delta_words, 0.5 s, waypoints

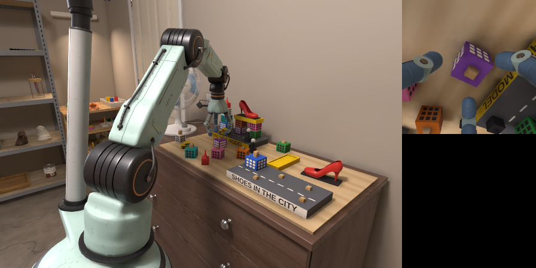R 71 312 1019, 0 100 0, 82 0 57, 63, tips 0 -39 147, 34 19 146, -34 20 147. Base. Camera 1275, 0 30 95, 100 1 0

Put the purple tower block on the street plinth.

R right 11 down 34 near 2 tipaway 0 close 14t500510500i492496501m508496500 B500500500
